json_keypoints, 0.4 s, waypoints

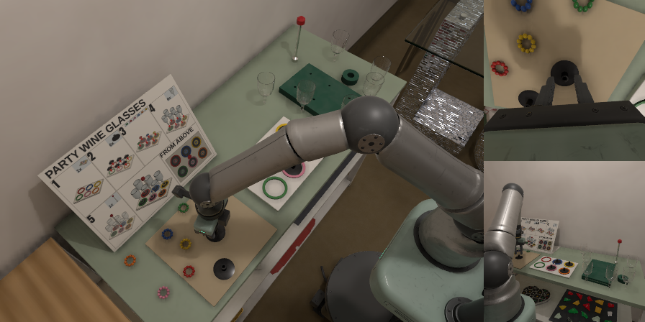R 528 345 49, 0 0 -100, 35 -94 0, 34. Camera 232 568 976, 35 -40 -85, -76 -65 -1
{"arm": {"points": [528.0, 345.2, 168.8, 518.8, 370.6, 48.7, 537.5, 319.7, 48.8]}}

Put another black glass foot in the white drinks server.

{"arm": {"points": [527.7, 344.1, 147.1, 518.6, 369.5, 27.0, 537.4, 318.6, 27.1]}}
